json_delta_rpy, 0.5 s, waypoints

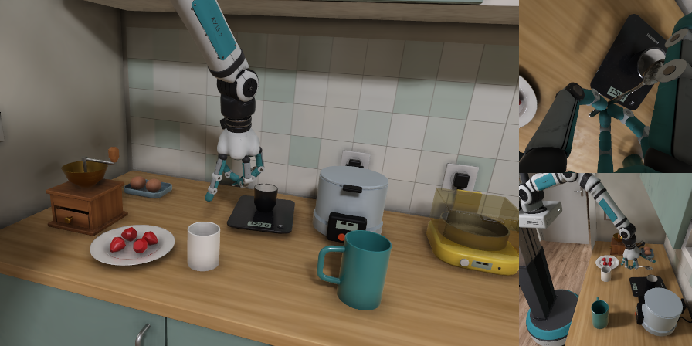R 723 -197 1030, 25 3 -97, -23 -97 -9, 5, tips 0 -9 132, 115 -38 127, 6 8 133, -7 9 133, -87 -28 148. Camera -78 -456 1324, 92 24 -30, 27 -96 6

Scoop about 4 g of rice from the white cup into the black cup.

{"arm": {"position": {"x": 38.1, "y": 16.9, "z": -27.4}, "rotation": {"roll": 2.2, "pitch": 2.4, "yaw": -21.3}, "grip": 0.00, "thumb": {"thumb_x": 0.0, "thumb_y": 2.3, "thumb_z": -2.4}, "index": {"index_x": 3.4, "index_y": -1.1, "index_z": -3.7}, "middle": {"middle_x": -2.3, "middle_y": -2.5, "middle_z": -2.4}, "ring": {"ring_x": 2.0, "ring_y": -2.2, "ring_z": -1.9}, "little": {"little_x": -4.1, "little_y": -1.1, "little_z": -2.5}}}
